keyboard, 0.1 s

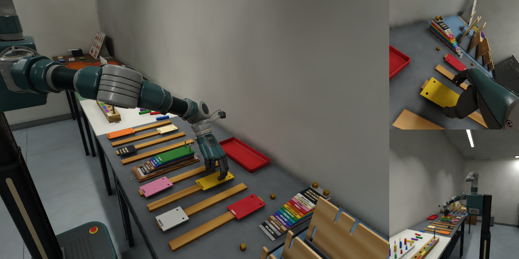R 76 543 692, 0 100 -1, 52 -1 -85, 62, tips 15 8 125, 24 85 125, 6 85 126, -9 40 66, -21 39 59. Base. Camera 598, 0 47 88, 100 0 0

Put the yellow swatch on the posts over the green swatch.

> f1 s1
